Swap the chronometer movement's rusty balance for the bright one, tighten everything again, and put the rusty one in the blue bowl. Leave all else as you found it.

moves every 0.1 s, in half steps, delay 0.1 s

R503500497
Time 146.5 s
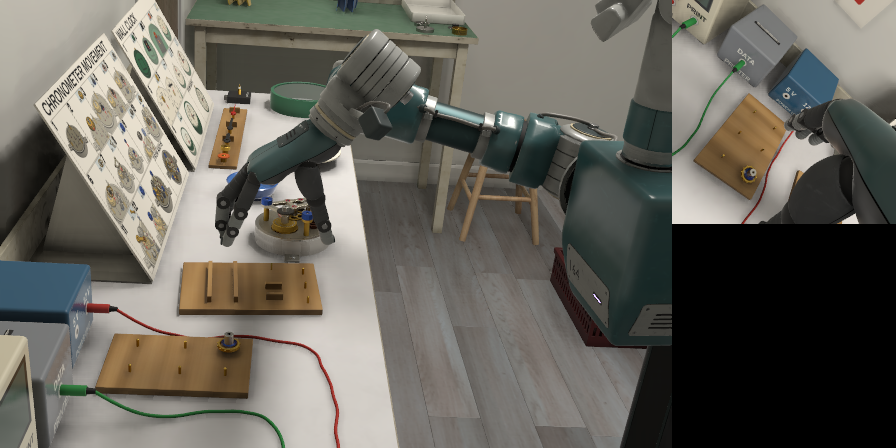C525 R489609474500600501401500488096t515488623i521606624m504606625r487607622l472604602e515590554

R503494497
R501482498e500484500
R503464500e500466500
R504448498e500452500
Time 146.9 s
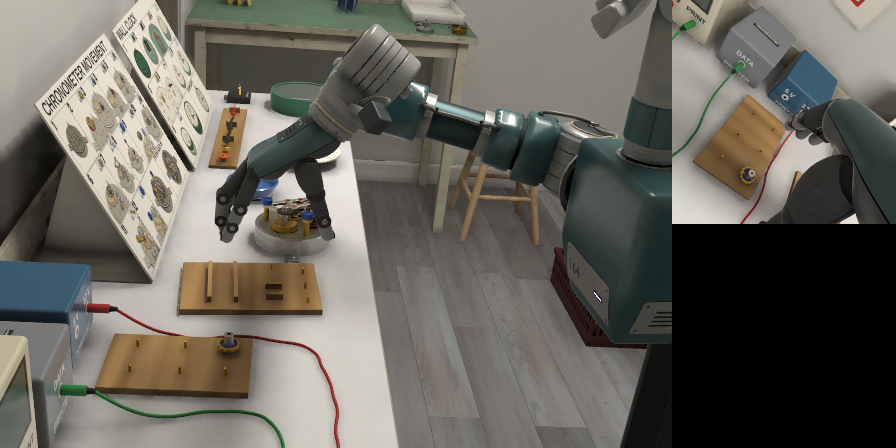C525 R489606474500600500401500488096t515488623i521606624m504606625r487607622l472604602e515589554

R504444498e500450500
R501446498e500450500
R501450498e500452500
R501454498e500456500
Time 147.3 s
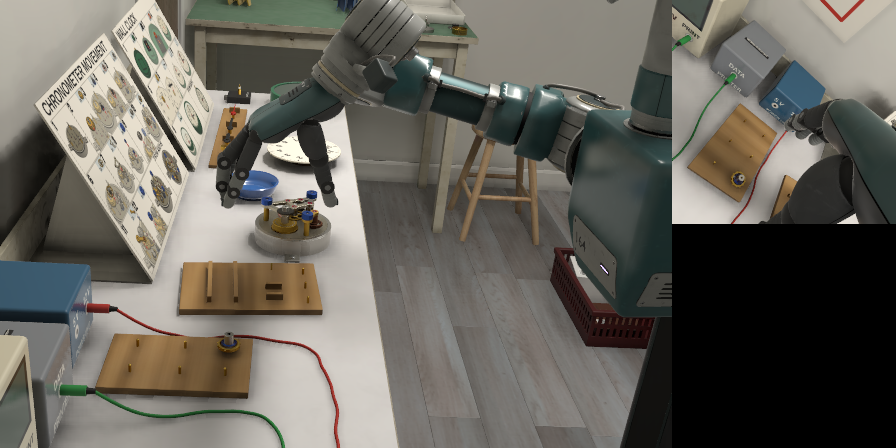C525 R489595474500600500401500488096t515488623i521606624m504606625r487607622l472604602e515579554

R504464498e499462502
R504482498e499478502
hold
hold
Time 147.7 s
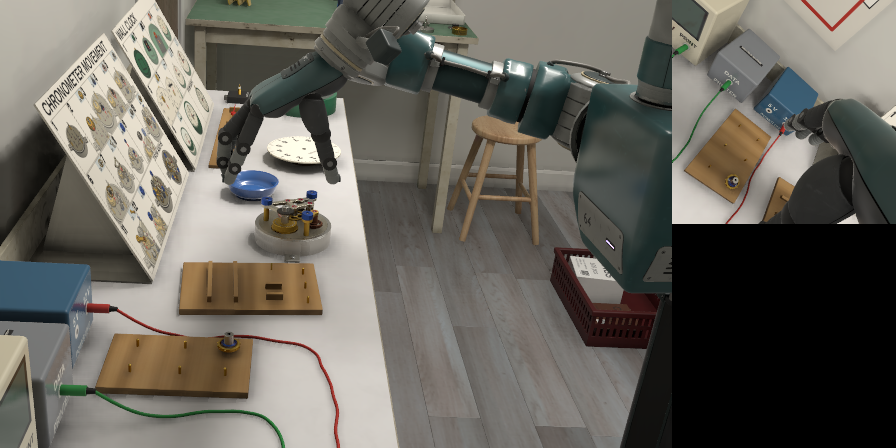C525 R489590474500600501401500488096t515488623i521606624m504606625r487607622l472604602e515571554

hold
R503496497
hold
hold
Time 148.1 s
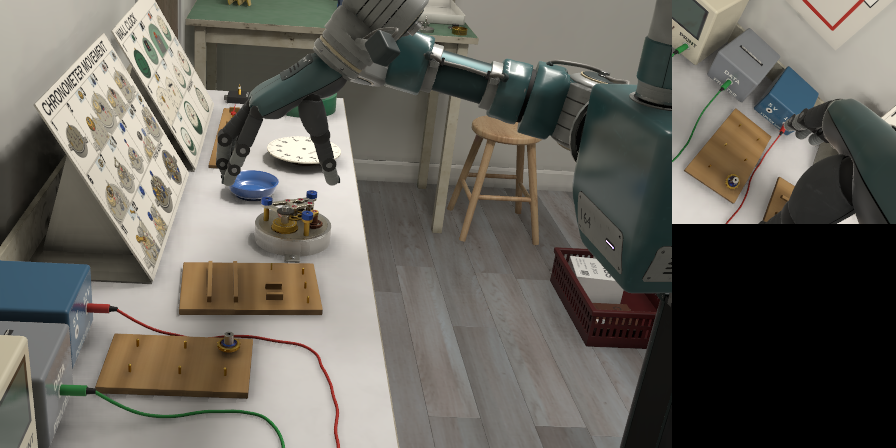C525 R489590474500600500401500488096t515488623i521606624m504606625r487607622l472604602e515571554

Ri501500500r500495501
Rm501500500r500472499l501485506
Ri502500500m502500500r501441477l505454502
Rr502443452l507438477
Rr504470449l505456453
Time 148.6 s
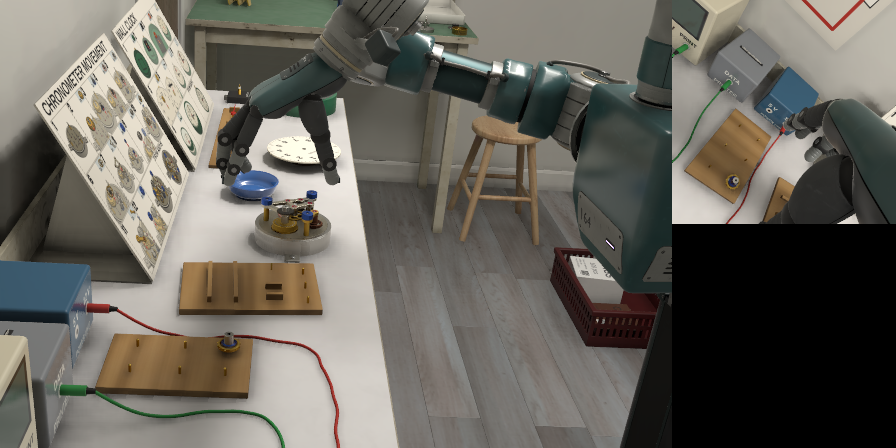C525 R489590474500600500401500488096t515488623i522605624m505606625r486571618l473582609e515571554

Rl502485461
Rl501500480
hold
Rt500504501i500493501m500496500l501500497
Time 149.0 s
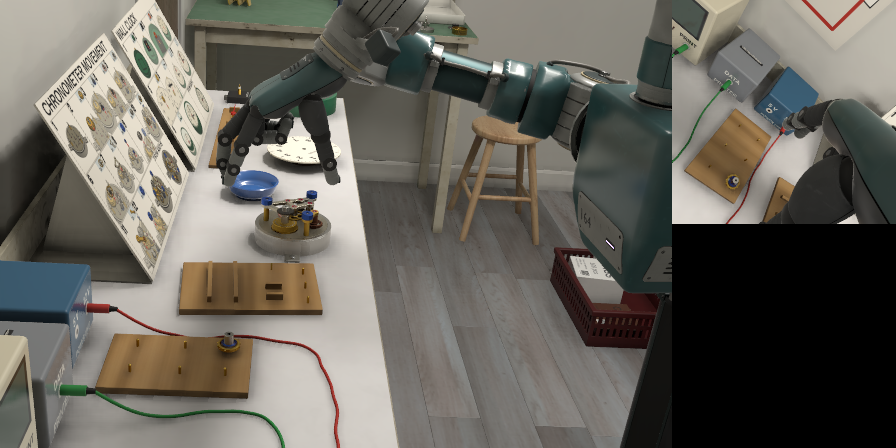C525 R489590474500600500401500488096t515488623i523606624m506606625r490541567l478539562e515571554

R501498498t500510501i500487501m500490500e503488503
Rt500511501i500486500m500488500e503488505
Rt500513500i501489500m500488500
R504498498t500512500i501488500m500488500
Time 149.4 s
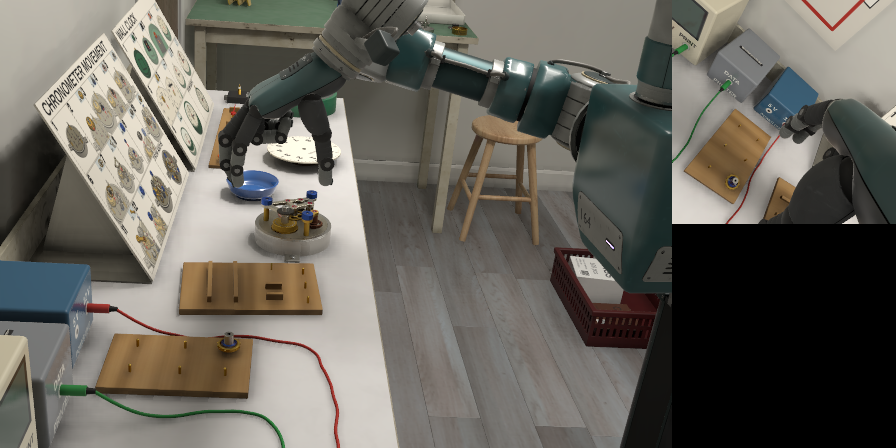C525 R489589474500600501401500488083t515497624i523592625m506597625r490541567l479539560e515570554

Rt500512500i500487500m501488500
Rt500513500i500488500m501488500
Rt500511500i500488500m500488500
Rt500510500i500495500m500488500
